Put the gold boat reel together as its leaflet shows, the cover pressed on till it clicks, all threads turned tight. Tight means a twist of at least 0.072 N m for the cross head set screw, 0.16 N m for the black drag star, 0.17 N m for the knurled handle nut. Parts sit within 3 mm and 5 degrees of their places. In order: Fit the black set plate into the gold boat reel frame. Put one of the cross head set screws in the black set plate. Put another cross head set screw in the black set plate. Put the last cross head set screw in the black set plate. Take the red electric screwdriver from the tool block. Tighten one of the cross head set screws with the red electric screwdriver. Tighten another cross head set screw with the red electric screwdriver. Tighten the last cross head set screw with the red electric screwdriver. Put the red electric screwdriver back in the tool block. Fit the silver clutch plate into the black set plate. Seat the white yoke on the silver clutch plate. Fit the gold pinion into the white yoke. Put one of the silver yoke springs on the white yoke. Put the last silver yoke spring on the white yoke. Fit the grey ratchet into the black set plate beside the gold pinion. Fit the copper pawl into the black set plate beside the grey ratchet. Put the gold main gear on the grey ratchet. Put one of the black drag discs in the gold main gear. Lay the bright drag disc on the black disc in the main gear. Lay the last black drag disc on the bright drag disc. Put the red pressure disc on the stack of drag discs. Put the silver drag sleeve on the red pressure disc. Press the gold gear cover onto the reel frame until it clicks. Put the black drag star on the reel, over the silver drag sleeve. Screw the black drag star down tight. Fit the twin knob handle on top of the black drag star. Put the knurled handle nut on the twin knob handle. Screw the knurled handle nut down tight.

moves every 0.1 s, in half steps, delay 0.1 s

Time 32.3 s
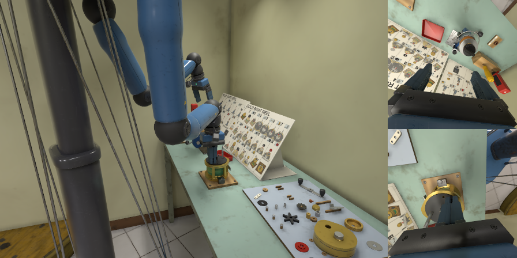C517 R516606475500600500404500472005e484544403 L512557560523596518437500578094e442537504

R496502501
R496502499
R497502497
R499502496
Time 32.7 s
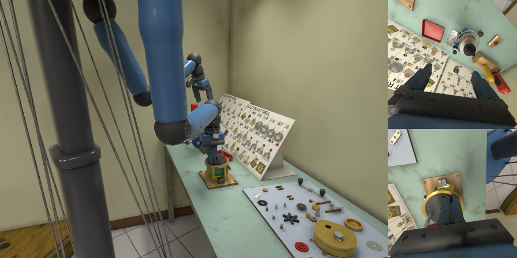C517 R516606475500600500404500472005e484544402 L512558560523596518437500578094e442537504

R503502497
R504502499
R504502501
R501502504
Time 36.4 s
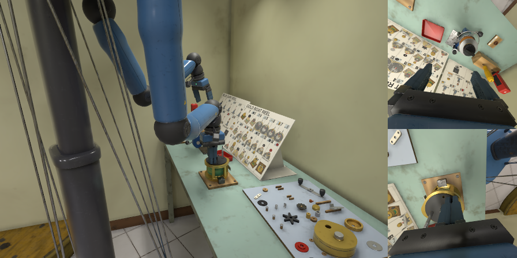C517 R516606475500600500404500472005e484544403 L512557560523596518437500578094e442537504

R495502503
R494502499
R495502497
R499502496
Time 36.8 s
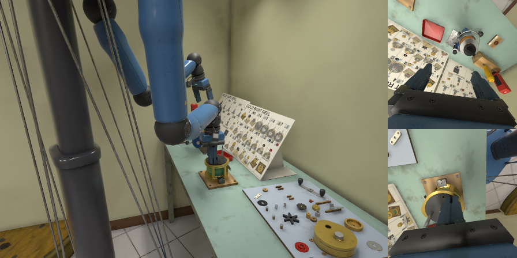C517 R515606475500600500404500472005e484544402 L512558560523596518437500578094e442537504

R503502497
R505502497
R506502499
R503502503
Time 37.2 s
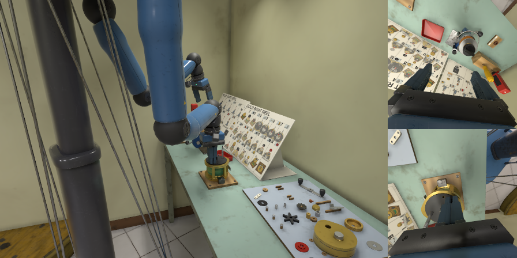C517 R516606475500600500404500471005e484544402 L511558560523596518437500578094e442537505

R503502507
R501502506
R499504504
R500506500
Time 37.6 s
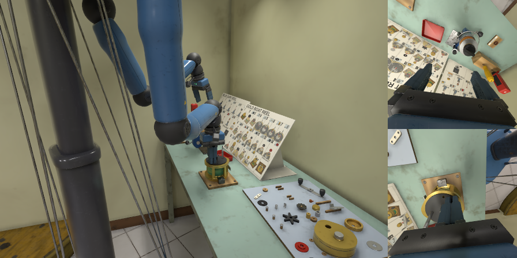C517 R516606475500600499404500472005e484544403 L512557560523596518437500578094e442537504

hold
R502502502
hold
hold
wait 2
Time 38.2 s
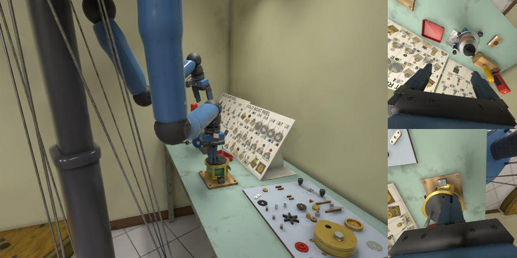C517 R516606475500600500404500472005e484544403 L512558560523596518437500578094e442537504

hold
R501492504
R501480504
R501472504
R501470504
R501470504
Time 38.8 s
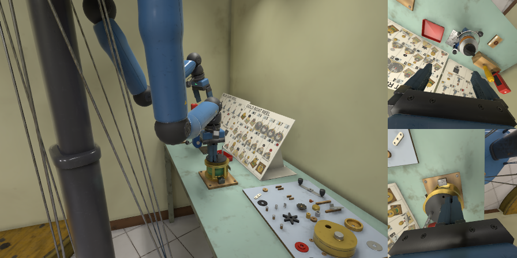C517 R516602475500600499404499472005e484544403 L512558560523596518437500578094e442537504

R501470504
R501470504
R501470504
R502470502
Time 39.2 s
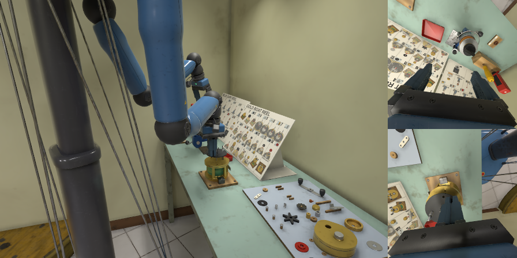C517 R516596475500600499404500472005e484544403 L512558560523596518437500578094e442537504

R502470502
R501472504
R500478502
R498486500
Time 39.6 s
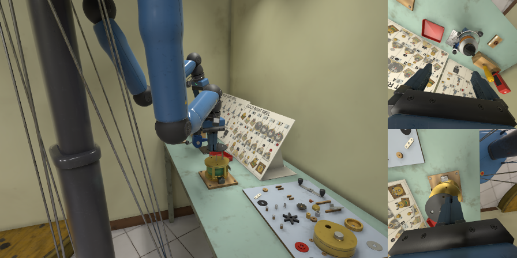C517 R516591476500600500404500472005e484544403 L512558560523596518437500578094e442537505

hold
hold
hold
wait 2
R500502498500498500500
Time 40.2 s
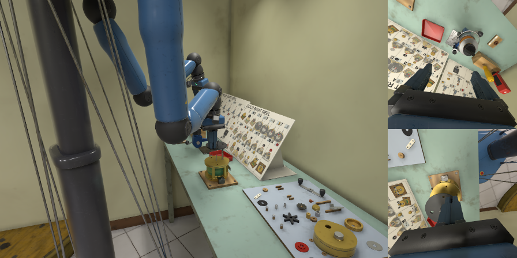C517 R516589476500600500404500472005e484544404 L512558560523596518437500578094e442537505

R500506498
R500508498
R500508500
R500510500
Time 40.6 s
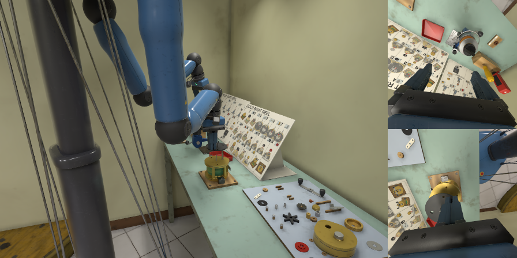C517 R516591476500600500404500471005e484544403 L512558560523596518437500578094e442537504

R500510500
R500510500
R500510500
R500510500
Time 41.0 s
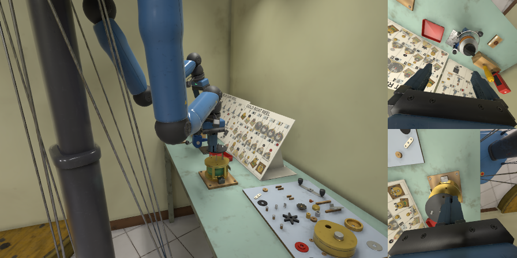C517 R516593476500600500404500471005e484544403 L512558560523596518437500578094e442537504

R500508500
R500510500
R500514500
R500498500
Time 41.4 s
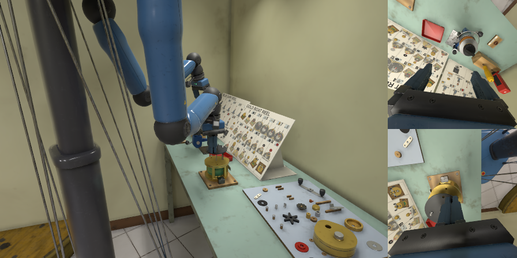C517 R516594476501600501404501471005e484544402 L511557560523596518437500578094e442537504

hold
hold
hold
hold
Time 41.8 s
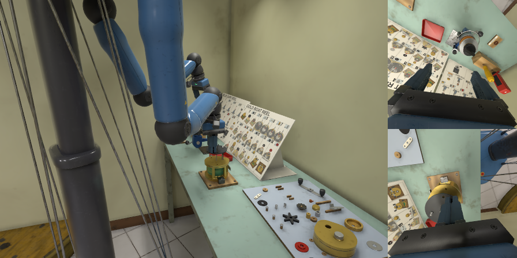C517 R516594475500600500404500471005e484544403 L512558560523596518437500578094e442537504

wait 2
R500502502
hold
R500504502
hold
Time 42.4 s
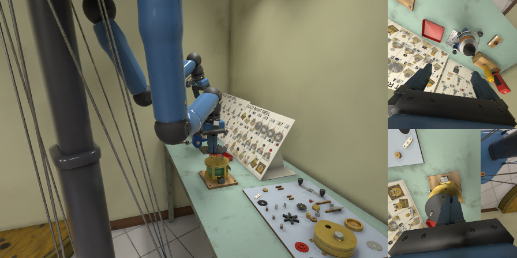C517 R516594475501600500404501471005e484544403 L512558560523596518437500578094e442537504

R498502502
R498502500
hold
R500502498
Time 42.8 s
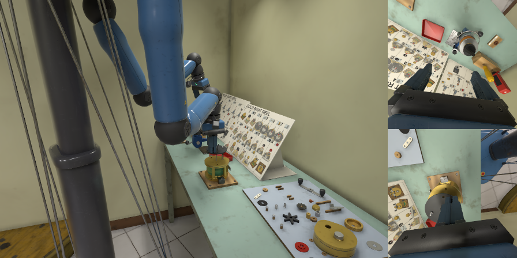C517 R516594475501600500404501471005e484544402 L512558560523596518437500578094e442537504

hold
R502502500
R502502502
hold
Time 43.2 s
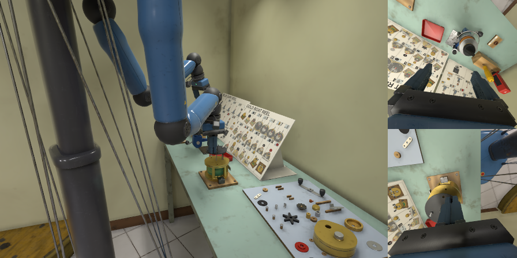C517 R516595475500600500404500471005e484544402 L512558560523596518437500578094e442537505

R501498504
hold
R499500504
R497500503
R498500502
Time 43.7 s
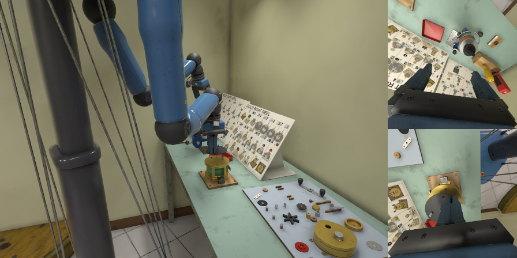C517 R516595475500600500404500471005e484544403 L512558560523596518437500578094e442537504

R498498500
R500498498
R502500498
R502504500
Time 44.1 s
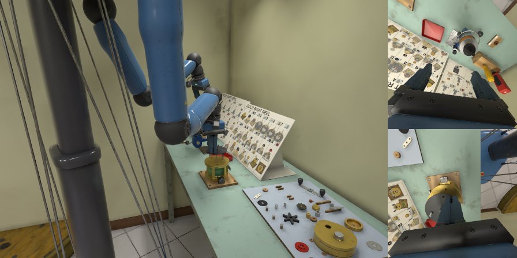C517 R516595475500600500404500471005e484544402 L512558560523596518437500578094e442537505

R500508502
R500510502
R500510502
R500510502
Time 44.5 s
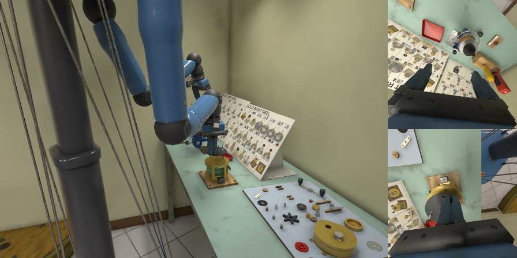C517 R516596475500600500404500471005e484544402 L512558560523596518437500578094e442537505

R500510502
R500510502
R500510502
R500510502
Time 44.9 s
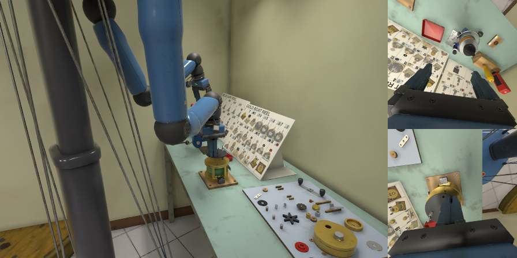C517 R516599475500600500404500471005e484544402 L512558560523596518437500578094e442537504

R500510502
R500510502
R500510502
R500510502
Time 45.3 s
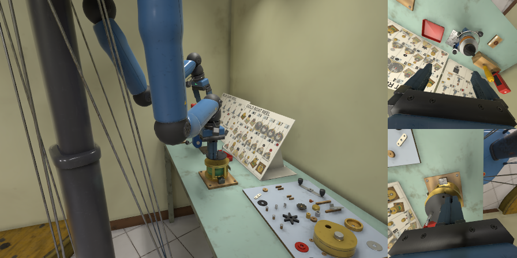C517 R516601475500600500404500471005e484544402 L512558560523596518437500578094e442537504

R500510502
R500510502
R500510502
R500510502
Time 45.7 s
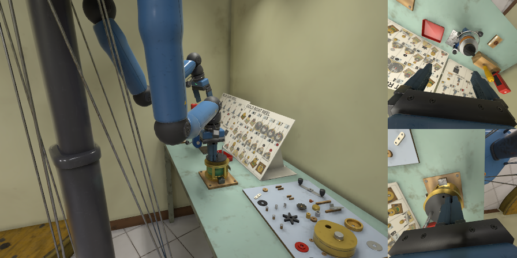C517 R516604475500600500404500471005e484544402 L512558560523596518437500578094e442537504

R500510502
R500510502
R500510502
R500510502
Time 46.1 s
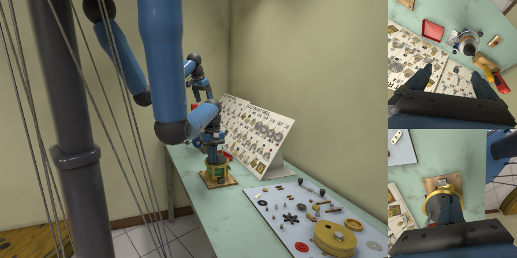C517 R516606475500600500404500471005e484544402 L512558560523596518437500578094e442537504

R500508502
R500500500
hold
hold
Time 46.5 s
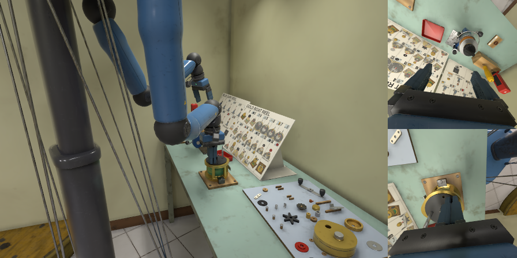C517 R516606475500600500404500471005e484544402 L512558560523596518437500578094e442537504

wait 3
R500500502
R500502502
R500506502
hold
hold
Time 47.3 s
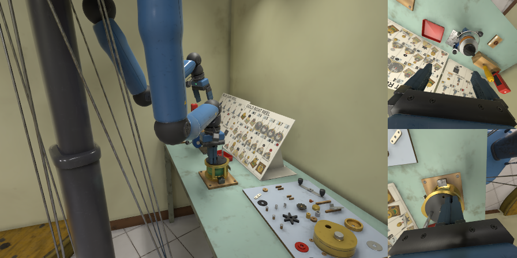C517 R516606475500600500404500471005e484544402 L512557560523596518437500578094e442537504

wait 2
R500504502
R498502502
hold
R498502500
hold
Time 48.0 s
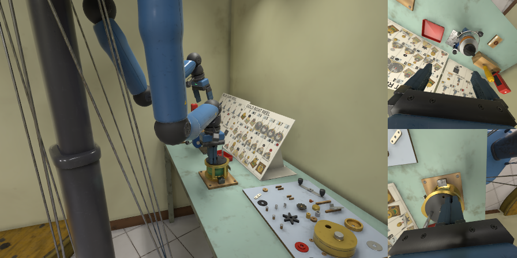C517 R516606475500600500404500471005e484544402 L512558560523596518437500578094e442537504

R500502498
R502502498
R502502500
R503502503
hold
